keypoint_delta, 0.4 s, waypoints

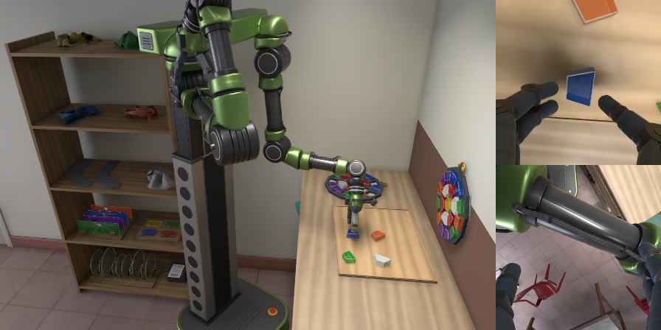R -144 289 1026, 0 100 0, 79 0 -62, 126, tips 0 -75 146, 12 74 147, -12 74 147. L 414 991 1350, 0 100 0, -15 0 -99, 44, tips 0 31 145, 12 -30 147, -12 -30 147. Base. Camera 1855, -1 46 89, 100 2 0

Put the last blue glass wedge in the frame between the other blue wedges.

R500500500 L502522499501499505499499496t500499500i500502500m500502500 B500500500
